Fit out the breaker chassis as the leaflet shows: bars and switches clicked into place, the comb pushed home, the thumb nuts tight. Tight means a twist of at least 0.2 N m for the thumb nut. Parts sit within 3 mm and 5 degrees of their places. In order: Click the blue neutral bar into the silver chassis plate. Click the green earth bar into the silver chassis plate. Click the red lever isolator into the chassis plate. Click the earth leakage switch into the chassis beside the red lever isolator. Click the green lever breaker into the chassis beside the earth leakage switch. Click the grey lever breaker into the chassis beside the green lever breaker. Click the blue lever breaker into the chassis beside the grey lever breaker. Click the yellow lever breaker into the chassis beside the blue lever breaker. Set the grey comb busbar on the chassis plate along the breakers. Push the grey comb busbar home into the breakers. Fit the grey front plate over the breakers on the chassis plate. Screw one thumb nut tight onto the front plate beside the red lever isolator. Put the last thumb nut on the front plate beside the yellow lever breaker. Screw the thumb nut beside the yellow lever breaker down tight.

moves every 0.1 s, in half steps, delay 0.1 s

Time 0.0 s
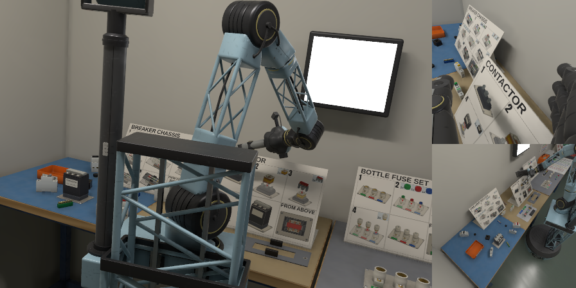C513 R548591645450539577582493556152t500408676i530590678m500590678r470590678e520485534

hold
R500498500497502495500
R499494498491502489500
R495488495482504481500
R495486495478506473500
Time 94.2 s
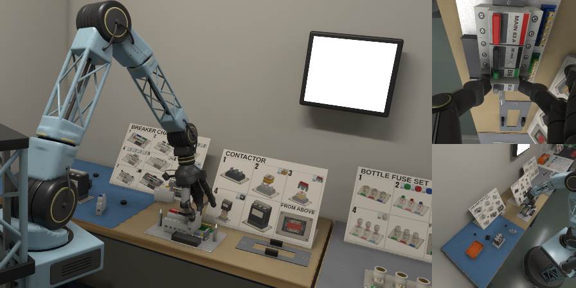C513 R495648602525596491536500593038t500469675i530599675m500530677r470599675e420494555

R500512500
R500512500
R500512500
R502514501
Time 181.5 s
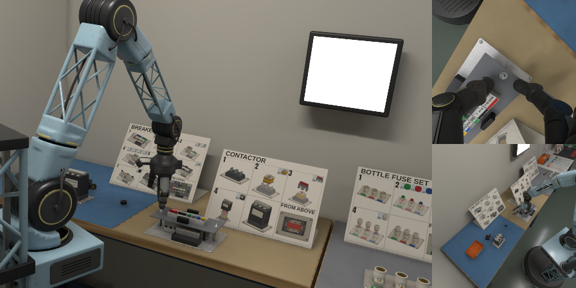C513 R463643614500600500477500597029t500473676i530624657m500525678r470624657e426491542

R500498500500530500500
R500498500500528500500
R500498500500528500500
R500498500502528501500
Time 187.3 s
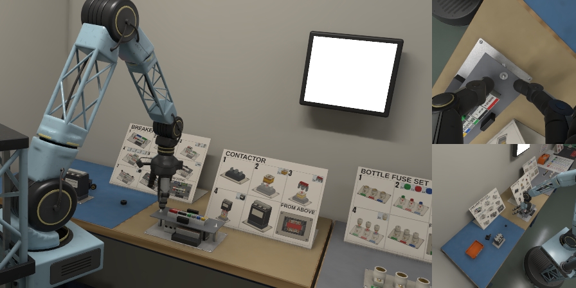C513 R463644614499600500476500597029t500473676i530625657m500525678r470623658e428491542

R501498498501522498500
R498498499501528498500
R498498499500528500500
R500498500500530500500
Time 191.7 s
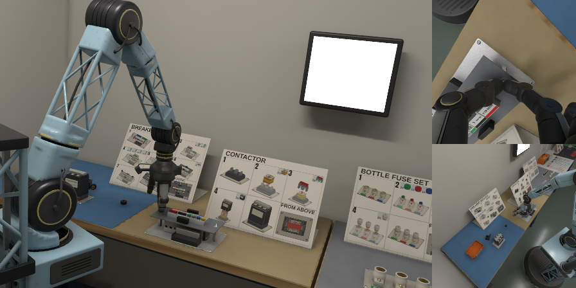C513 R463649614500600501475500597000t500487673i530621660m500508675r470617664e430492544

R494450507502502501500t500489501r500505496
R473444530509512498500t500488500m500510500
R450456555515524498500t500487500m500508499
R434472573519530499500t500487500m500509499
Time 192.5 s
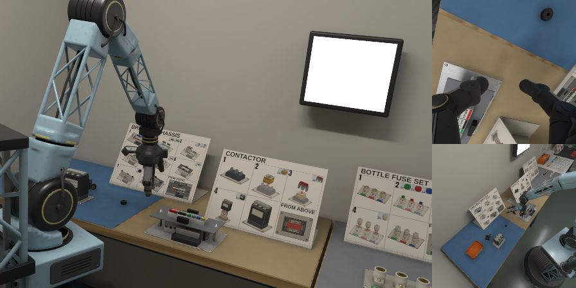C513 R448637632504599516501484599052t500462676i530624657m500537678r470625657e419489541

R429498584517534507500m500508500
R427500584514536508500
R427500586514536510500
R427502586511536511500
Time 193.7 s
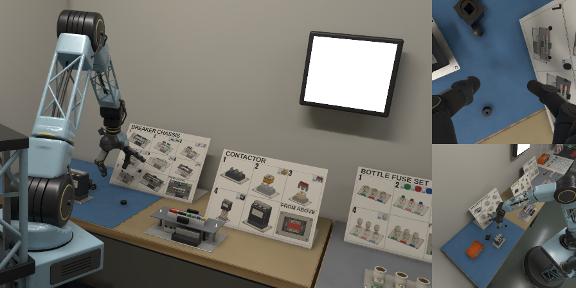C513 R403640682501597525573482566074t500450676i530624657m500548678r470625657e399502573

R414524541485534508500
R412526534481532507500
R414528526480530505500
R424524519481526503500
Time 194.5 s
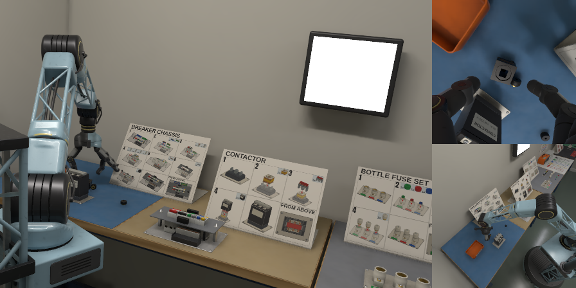C513 R372649693499600503594499533075t500450676i530624657m500548678r470625657e379520593

hold
hold
R501500498500500500500
R501504498
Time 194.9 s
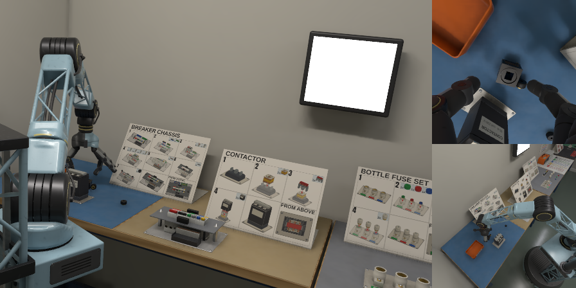C513 R370650694500600500595500530075t500450676i530624657m500548678r470625657e378522594

R501520498
R501538496
R501548496
R501544496500502500500
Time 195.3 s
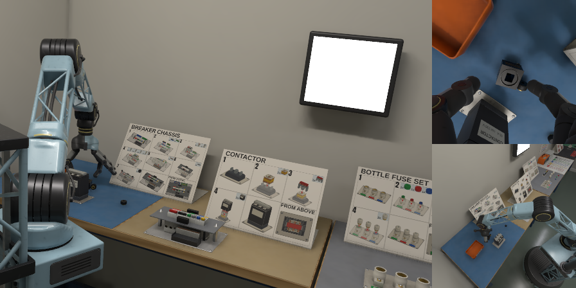C513 R370654693500600500595500530075t500450676i530624657m500548678r470625657e378523595

R500534494
R500524492
R501510488
R502502484
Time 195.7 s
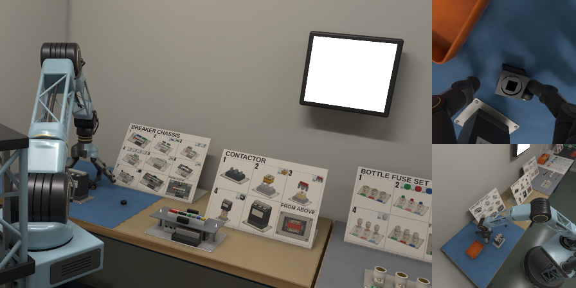C513 R370662692500600500596500530075t500450676i530624657m500548678r470625657e377526597

R501498482
R501496482
R501496482
R503494482
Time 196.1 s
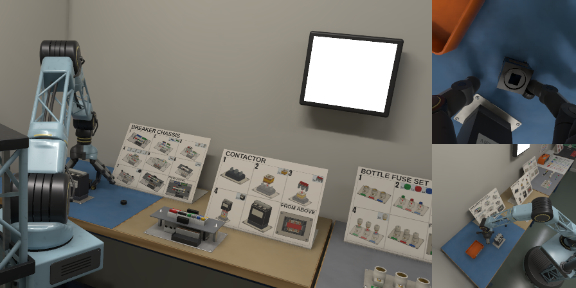C513 R370662689500600500596500530075t500450676i530624657m500548678r470625657e377524595

R502490486
R500484492
R500472494
R504462495
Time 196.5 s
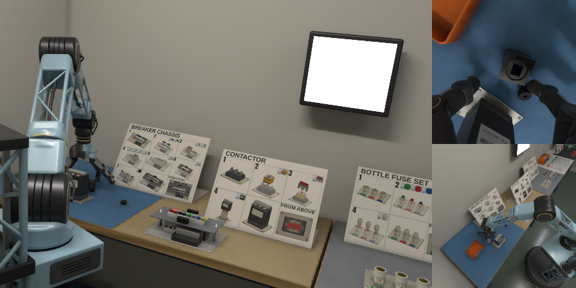C513 R370660686500600500596500530075t500450676i530624657m500548678r470625657e377521593

R521462498
R540472498
R550486499
R546492498
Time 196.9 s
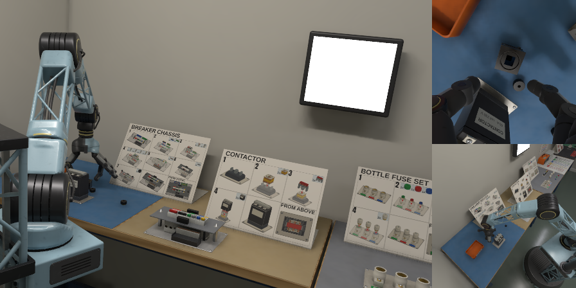C513 R374653685500600500596500529075t500450676i530624657m500548678r470625657e380518590

R534496499
R519498499
R508500500
hold
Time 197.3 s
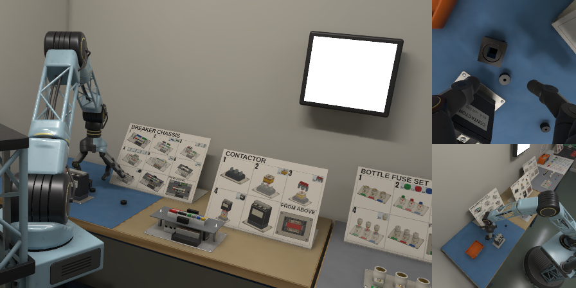C513 R381652685500600500596500530075t500450676i530624657m500548678r470625657e383517590

hold
hold
R502504492500514500500t500502500m500498500
R504512486500528500500t500505500m500495500
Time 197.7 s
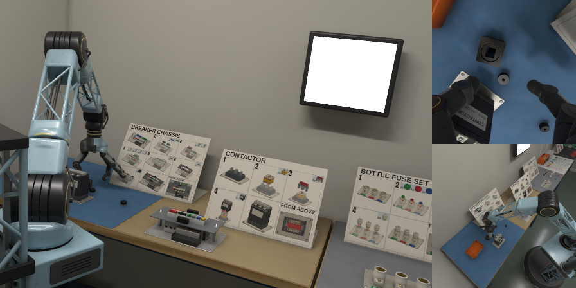C513 R381652685500600500596500530075t500450676i530624657m500548678r470625657e383517590

R505522483500534500500t500509500m500491500
R506532485501532498500t500511500m500489500
R503540488500524500500t500512500m500488500
R502540494500514500500t500512500m500488500
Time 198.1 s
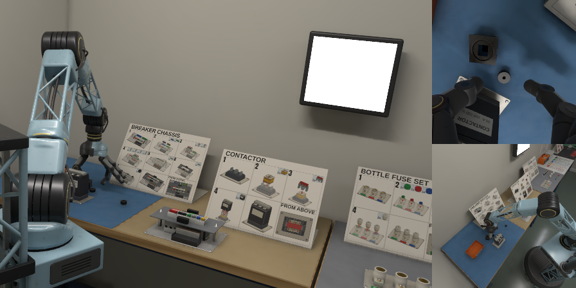C513 R382657682500600500600500509061t500457676i530624657m500541678r470625657e381517590

R503534497t500512500m500488500
R501526498t500512500m500488500
R500514500t500512500m500488500
R500506500t500512500m500490500
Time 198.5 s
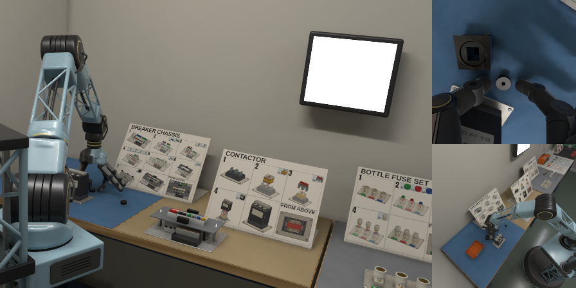C513 R382664681500600500600500502034t500470676i530624657m500527678r470625657e380520593

Rt500509497i500498502m500487495r500497502
Rt500522491i500493506m500470485r500494505
Rt500533484m500454472r500493506
Rt500536482i500492506m500453470r500492506
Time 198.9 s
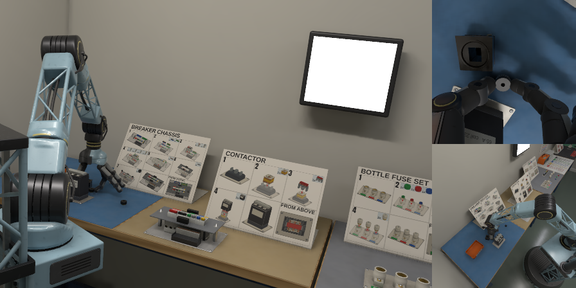C513 R382664682500600500600500503020t500475676i530623659m500518677r470622659e380520593

Ri500492506m500453470r500492506
Ri500492506r500492506
Rt500534483i500492505r500492505
Ri500492505r500492505
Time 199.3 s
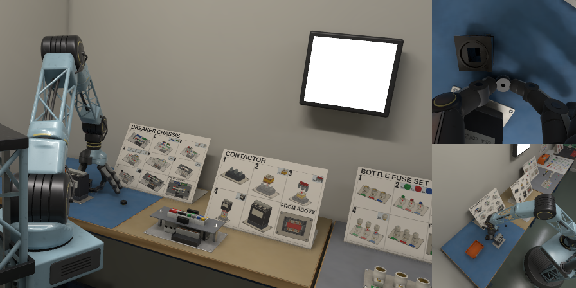C513 R382664682500600500600500503018t500477675i530613666m500518677r470613666e380520593

Ri500492505r500492505
Ri500492505r500492505
R504498499i500492505r500492505
R506476500501500498500
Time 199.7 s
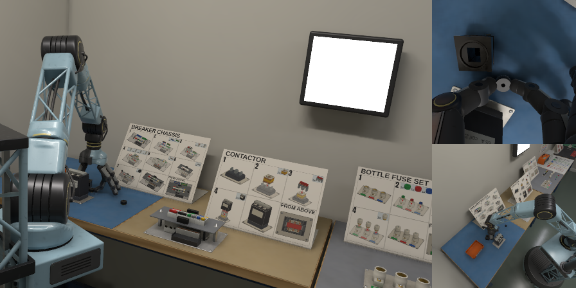C513 R382664682500600500600500503018t500477675i530605671m500518677r470605671e380520593

R513448499504500499500
R543432495515498498500
R578436488528494497500
R599448479532486496500
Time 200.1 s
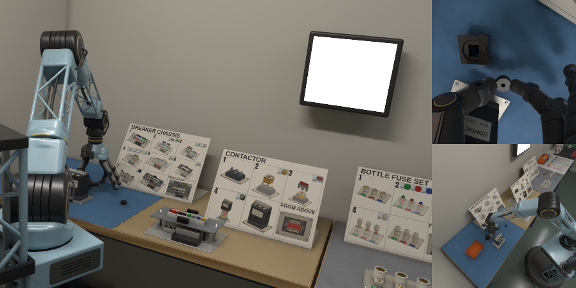C513 R384658682500600502600500503018t500477675i530598675m500518677r470598675e382515587

R600456469531478494500
R589466462523472490500
R578470457518468486500
R566476454512466485500
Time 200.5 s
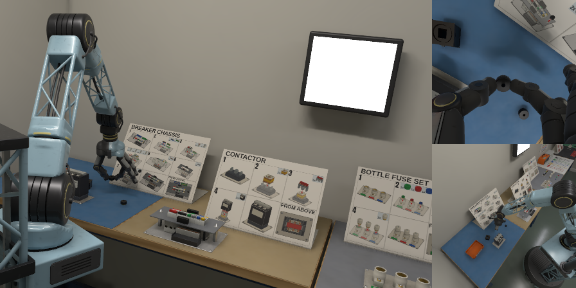C513 R405647676502597525598493516018t500477675i530598675m500518677r470598675e393502573

R558482454508464486500
R550486453504464485500
R546486454502464484500
R538488452500464484500
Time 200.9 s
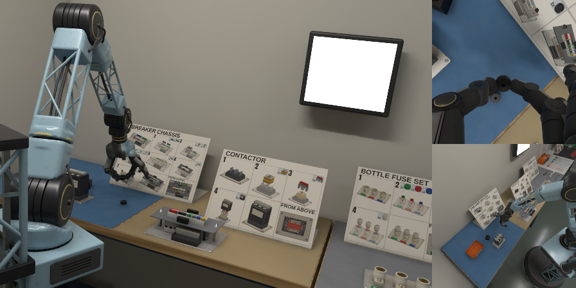C513 R416643669505594533591483537018t500477675i530598675m500518677r470598675e401496562

R536492452498464485500
R534494451496464484500
R530492452496464484500
R529492454494464484500
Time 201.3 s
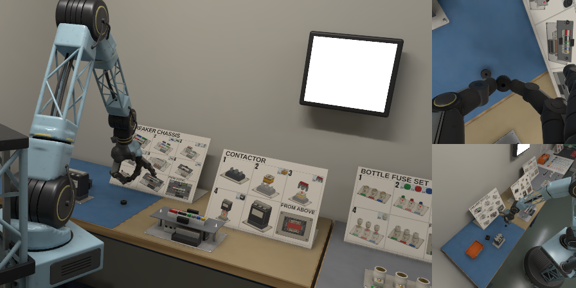C513 R424641659506594535576473559018t500477675i530598675m500518677r470598675e406492554

R530494452494464484500
R532496453493464486500
R532496453493464488500
R533494453491462487500
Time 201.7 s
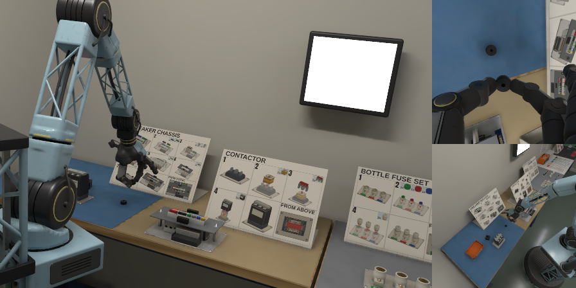C513 R431639648508594533551467579018t500477675i530598675m500518677r470598675e410490547

R535496454489462487500
R537496454489464487500
R537496454489464489500
R537498456488464491500
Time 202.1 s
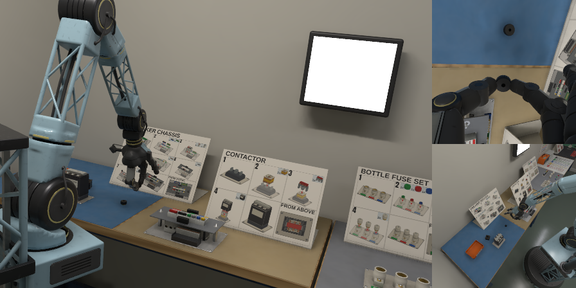C513 R437638639508595530528469591018t500477675i530598675m500518677r470598675e413488540

R541498457488464492500
R543500456485464494500
R545500458483464495500
R546502461480464497500
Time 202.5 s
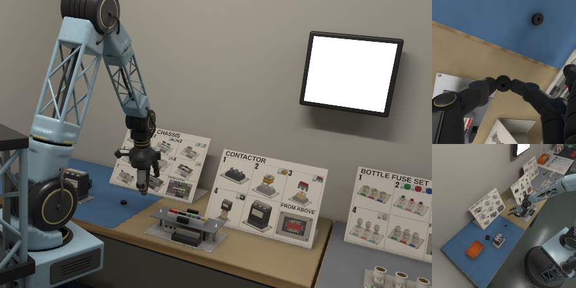C513 R445638630507597525501475597018t500477675i530598675m500518677r470598675e417487536

R548504461480466499500
R550506462479466501500
R547508463479466502500
R542510468481470503500
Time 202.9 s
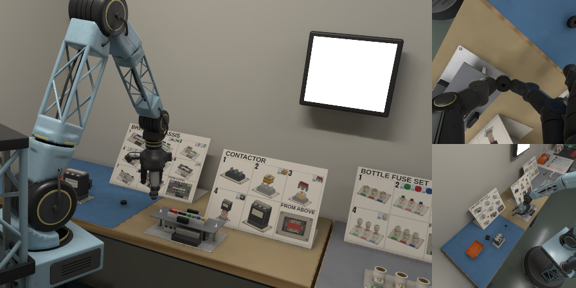C513 R456639620503599511473490596018t500477675i530598675m500518677r470598675e423488536

R535510472485476502500
R524512480489484501500
R516512488493490502500
R507510496
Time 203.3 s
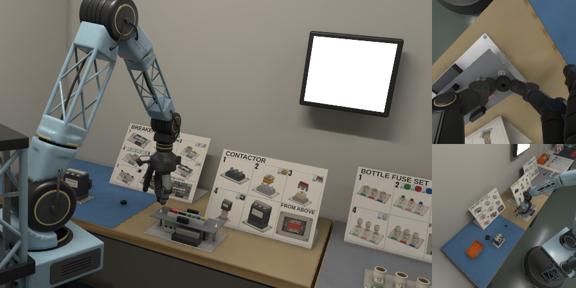C513 R463640615500600502457499590018t500477675i530598675m500518677r470598675e429490539

R502504499500498500500
R500500500
hold
hold
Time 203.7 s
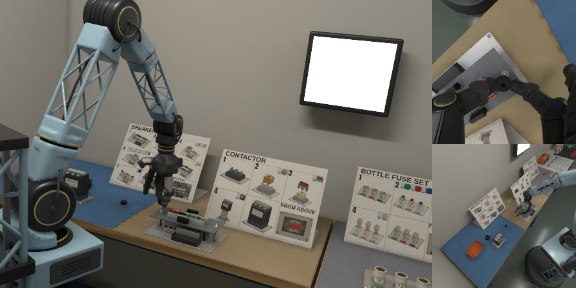C513 R464642614500600500454500589018t500477675i530598675m500518677r470598675e430491539

R499508502
R497516503501500498500
R497520503
R500516500
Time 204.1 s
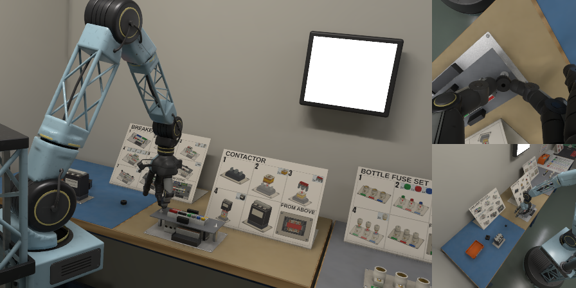C513 R464644614500600500454500589018t500477675i530598675m500518677r470598675e431491540

R501514498
R501514498
R500512500
R500510500
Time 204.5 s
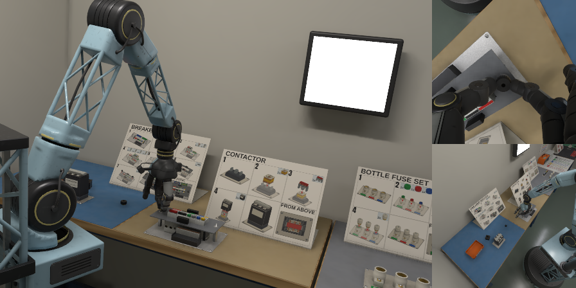C513 R464647614500600500454500589018t500477675i530598675m500518677r470598675e432492542

R500506500
hold
hold
hold
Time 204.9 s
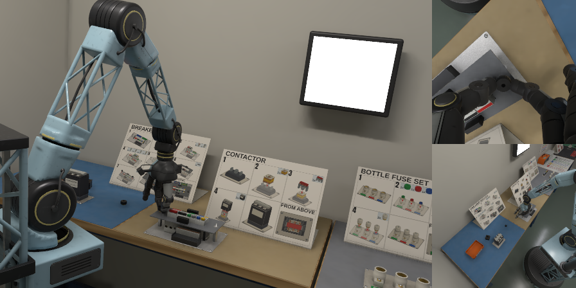C513 R464649614500600500454500589018t500477675i530598675m500518677r470598675e433493543

R498500499500516500500
R500500500500534500500
R498500501500562500500
R498500501500584500500
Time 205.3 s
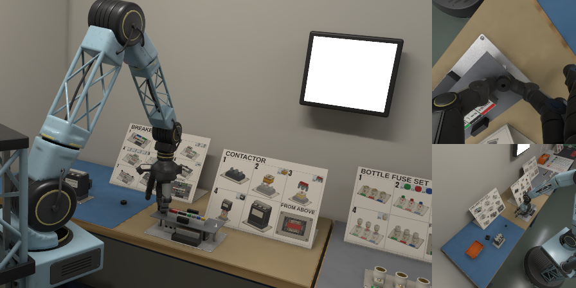C513 R464649614500600500464500593018t500477675i530598675m500518677r470598675e432493544

R498500501500594500500
R498500501500596500500
R498500501500596500500
R497500503500596500500
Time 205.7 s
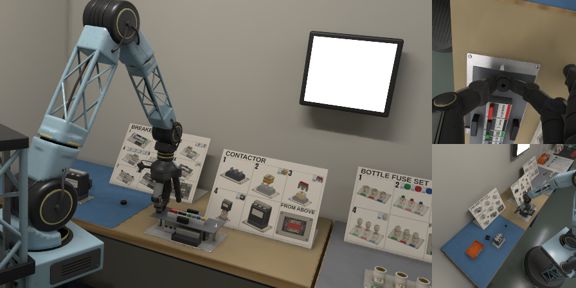C513 R464649614500600500526500597018t500477675i530598675m500518677r470598675e428493546

R497500503500598500500
R497500503502592501500
R496496505502558501500
R498492506500522500500
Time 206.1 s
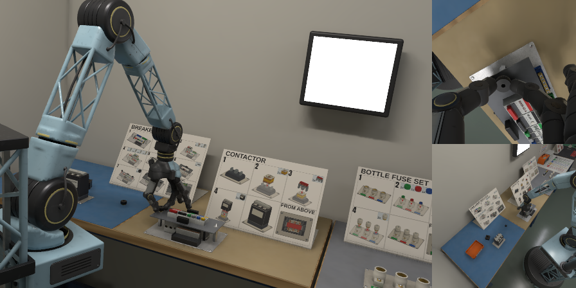C513 R464649614500600500584500554018t500477675i530598675m500518677r470598676e423493549

hold
R496494505500500500500
hold
hold
R500500500500500500500
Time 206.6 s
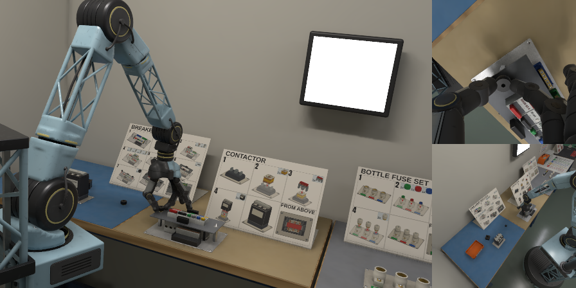C513 R464649614500600499587500550018t500477675i530598675m500518677r470598675e423492549

hold
hold
hold
R500500500
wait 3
Rt500525489m500465482
Rt500507497m500489496
Rt500499500m500500501
Rm500501500
hold
Rt500500499
R500498500500496500500t500499500m500500499
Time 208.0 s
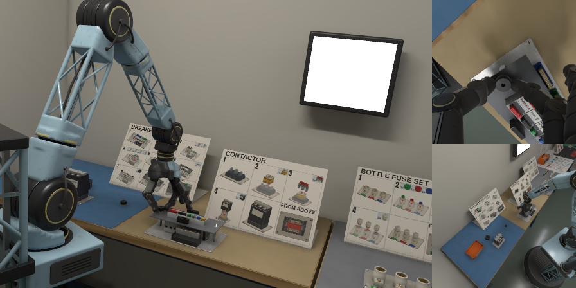C513 R464649614500600500586500550023t500475675i530598675m500521677r470598675e423492549

R498488501500482500500
R498480501500464500500t500499500
R498484499500436500500
R500494500500418500500t500501500
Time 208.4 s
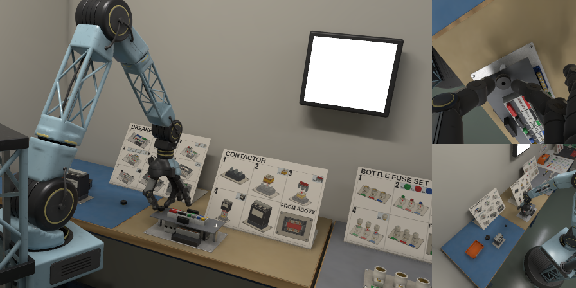C513 R464646614501600500576500565024t500474675i530598675m500521677r470598675e423492547

R500506500500426500500t500501500i500512493m500502501r500512493
R500512500500446500500t500500501i500515491m500503501r500515491
R500510508500472500500i500515490r500516490
R500504516i500512491m500503501r500513491
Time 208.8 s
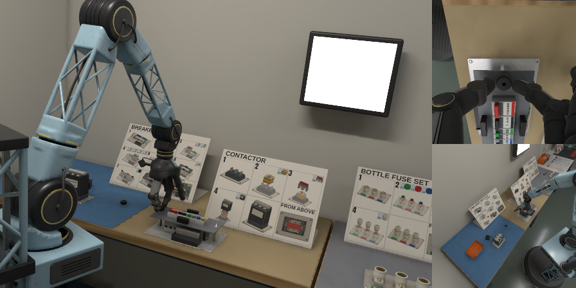C513 R464647614500600500538500592026t500474675i530609669m500523677r470609669e426492546

R485500525t500499500i500511492m500502501r500510492
R470500527500500500500
R464502496t500503499r500504497
R470500459t500504499r500505496
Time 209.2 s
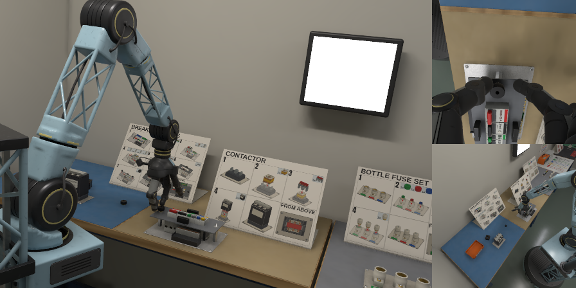C513 R460648618500600500536500593031t500471676i530621660m500525678r470618663e426493548

R502498449t500501500i500501499
R534498468i500502498r500503497
R553502479r500502498
R561502473m500493498r500503497
